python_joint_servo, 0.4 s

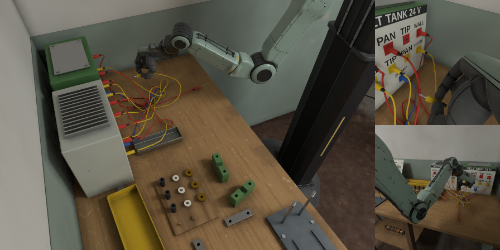R joints 4 17 106 -21 -84 65, 700 -92 142, 40 19 -90, 43 -90 0, 0, tips 22 44 128, 25 67 131, 8 54 76, -14 52 67. Torso joints 690. Base. Camera 647 813 827, -10 -66 -74, -99 15 -1
arm.servo_j([0.070, 0.296, 1.850, -0.360, -1.460, 1.127])
arm.gripper.move(0.000)
arm.move_thumb(0.022, 0.044, 0.128)
arm.move_index(0.025, 0.067, 0.131)
arm.move_middle(0.008, 0.054, 0.076)
arm.move_ring(-0.014, 0.052, 0.067)
torso.move(0.690)
base.move(0.000, 0.000, 0.000)

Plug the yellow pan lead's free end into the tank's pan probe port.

arm.servo_j([0.112, 0.496, 1.523, -0.480, -1.403, 1.322])
arm.move_thumb(0.026, 0.063, 0.118)
arm.move_index(0.029, 0.049, 0.120)
arm.move_middle(0.008, 0.053, 0.075)
arm.move_ring(-0.014, 0.051, 0.067)
